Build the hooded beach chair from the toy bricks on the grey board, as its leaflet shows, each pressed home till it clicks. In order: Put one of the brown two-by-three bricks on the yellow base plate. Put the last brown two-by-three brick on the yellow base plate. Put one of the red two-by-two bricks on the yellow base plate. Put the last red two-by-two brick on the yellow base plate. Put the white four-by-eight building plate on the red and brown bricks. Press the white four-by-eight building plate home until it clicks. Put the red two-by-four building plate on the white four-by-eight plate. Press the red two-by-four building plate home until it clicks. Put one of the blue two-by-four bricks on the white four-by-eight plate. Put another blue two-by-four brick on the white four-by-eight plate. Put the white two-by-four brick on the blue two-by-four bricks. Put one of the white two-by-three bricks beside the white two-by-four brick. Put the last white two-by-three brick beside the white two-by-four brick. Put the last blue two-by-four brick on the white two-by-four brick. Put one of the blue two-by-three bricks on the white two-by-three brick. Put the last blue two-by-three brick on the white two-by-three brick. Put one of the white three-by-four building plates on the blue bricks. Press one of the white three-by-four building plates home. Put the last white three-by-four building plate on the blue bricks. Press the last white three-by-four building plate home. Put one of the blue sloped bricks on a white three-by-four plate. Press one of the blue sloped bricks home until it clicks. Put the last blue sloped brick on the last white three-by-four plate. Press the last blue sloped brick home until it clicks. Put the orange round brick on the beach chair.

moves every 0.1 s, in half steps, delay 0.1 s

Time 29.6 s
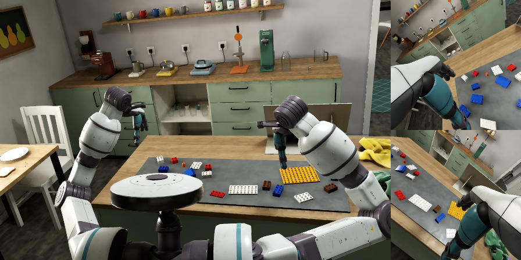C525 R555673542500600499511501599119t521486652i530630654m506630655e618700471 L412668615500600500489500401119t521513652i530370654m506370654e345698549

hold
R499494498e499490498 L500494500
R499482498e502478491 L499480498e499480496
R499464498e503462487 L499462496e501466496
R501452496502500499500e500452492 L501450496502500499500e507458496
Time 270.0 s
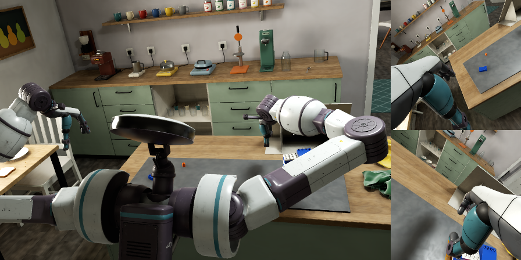C525 R547699618500600500523500597034t523521637i523595639m509554593e606636499 L356643571500600500472500404119t521514652i530370654m506370654e277659492

R376516508500512500500e453472586
R376516508500514500500e445472592
R376516509498516501500e437474595
R375516510499516503500e427476597
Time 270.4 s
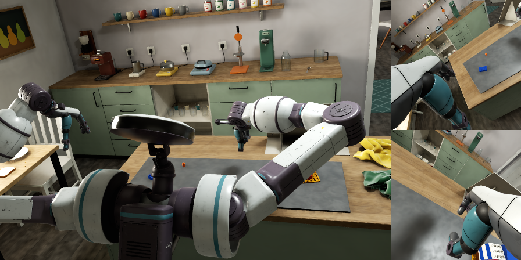C525 R520703620500600500533500594034t523521637i523595639m509554593e594629519 L356643571500600500472500404119t521514652i530370654m506370654e277659492

R375516510500514500500e421482597
R376516509500514500500e410484597
R376516509500514500500e404486593
R376516508500514500500e399486587
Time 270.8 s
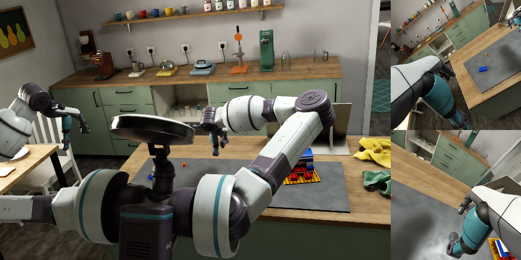C525 R493706622500600500544500590034t523521637i523595639m509554593e575626540 L356643572500600500472500404119t521514652i530370654m506370654e277659492

R376516508500514500500
R376514509500514500500
R376516508500514500500
R376516508500512500500e381504564
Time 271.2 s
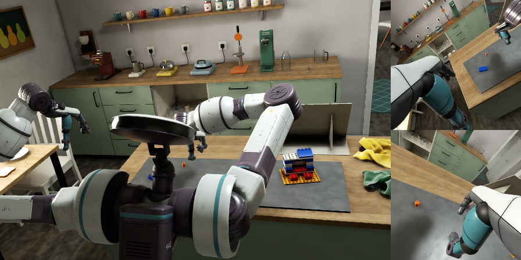C525 R466709624500600500554500584034t523521637i523595639m509554593e550626557 L356643572500600500472500404119t521514652i530370654m506370654e277659492

R376516508500512500500e378506556
R376516509500512500500e378514550
R378518509500512500500
R386522507500510500500e396554542
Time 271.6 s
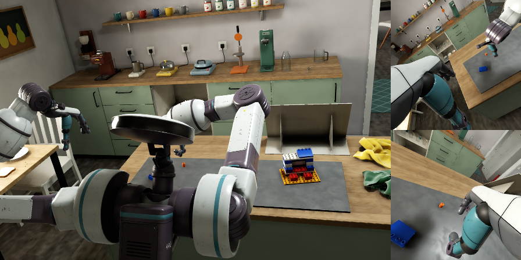C525 R442713625500600500561500579034t523521637i523595639m509554593e530627566 L356643572500600500472500404119t521514652i530370654m506370654e277658492

R397528507501508502500e418592542
R421538507501506502500e442614537
R446544505502506499500e454594525
R471542503e476574514
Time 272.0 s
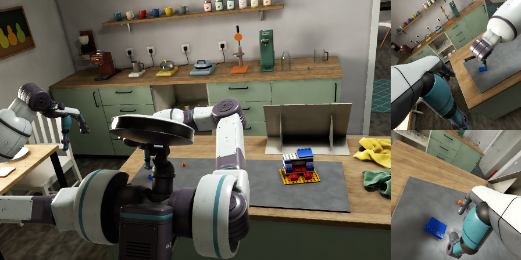C525 R418720627500600499567501575034t523521637i523595639m509554593e508649576 L356643572500600500472500404119t521514652i530370654m506370654e277659492

R489534500e495562509 Le498500496
R498522501e506544504
R501506502501500502500e503514501 Le500494494
R502504499
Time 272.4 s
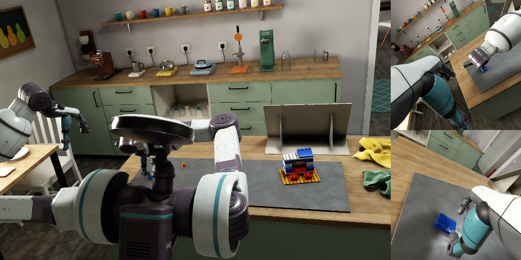C525 R415726627500600500567500574034t523521637i523595639m509554593e507658577 L356643572500600500471500404119t521514652i530370654m506370654e277659492

hold
hold
hold
R502520514
